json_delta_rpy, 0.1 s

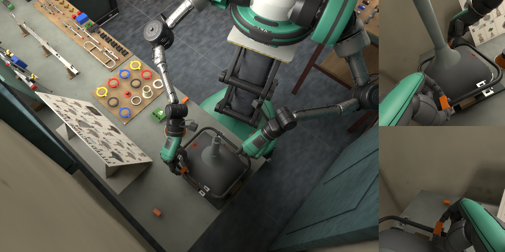R 641 -65 113, 16 55 -82, 96 -29 0, 14, tips 15 27 124, 15 68 125, 6 45 63, -10 42 56, -22 42 51. L 469 102 115, -9 -25 -97, -96 28 1, 14, tips 15 -27 124, 15 -67 126, 7 -45 63, -10 -42 56, -22 -42 51. Base. Camera 931 112 1152, -40 -20 -90, -44 90 0

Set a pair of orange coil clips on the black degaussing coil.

{"right": {"position": {"x": -0.6, "y": 0.0, "z": -1.6}, "grip": 0.00}, "left": {"position": {"x": -0.2, "y": -0.2, "z": -0.8}, "grip": 0.00}}
